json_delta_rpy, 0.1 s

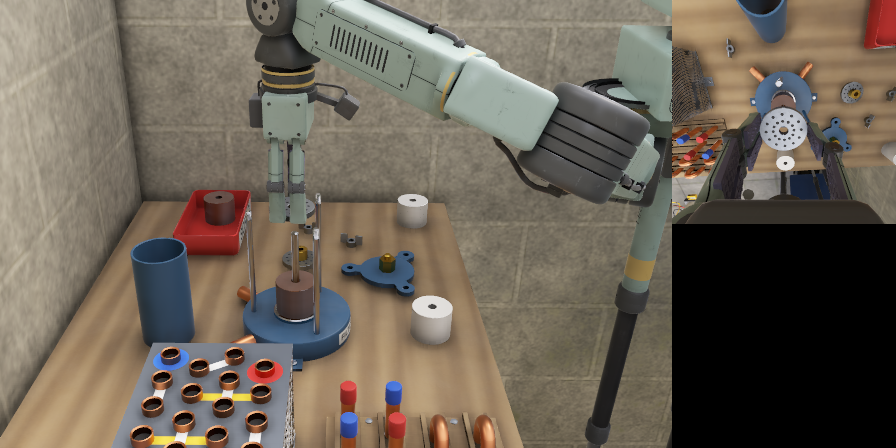R 677 132 198, 0 0 -100, -1 -100 0, 58. Base. Camera 564 933 568, 6 -89 -45, -100 -7 0

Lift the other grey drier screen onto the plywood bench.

{"arm": {"position": {"x": 14.0, "y": -8.6, "z": 4.8}, "grip": 0.38}}
